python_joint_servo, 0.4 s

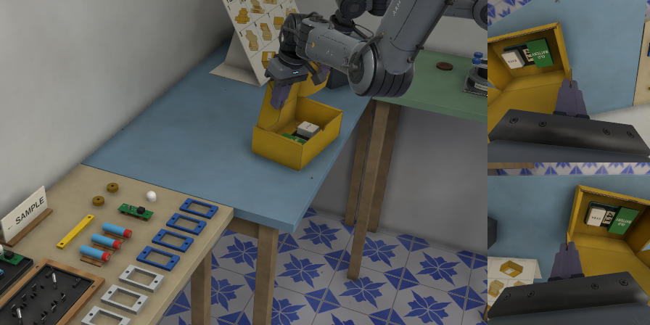R joints -1 12 0 89 -38 -69 20, 457 -274 179, 24 2 -97, -32 95 -6, 2. L joints 15 -3 -43 72 1 -73 19, 467 -34 180, 24 -4 -97, 40 92 6, 2. Torso joints 774. Base. Camera -173 1222 913, 42 -73 -54, -85 -52 4
right.servo_j([-0.025, 0.206, 0.005, 1.559, -0.658, -1.211, 0.350])
right.gripper.move(0.002)
left.servo_j([0.257, -0.053, -0.749, 1.251, 0.009, -1.273, 0.329])
left.gripper.move(0.002)
torso.move(0.774)
base.move(0.000, 0.000, 0.000)

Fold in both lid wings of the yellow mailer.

right.servo_j([-0.068, 0.169, -0.065, 1.606, -0.387, -1.240, 0.544])
right.gripper.move(0.000)
left.servo_j([0.255, -0.111, -0.809, 1.201, 0.255, -1.257, 0.541])
left.gripper.move(0.000)
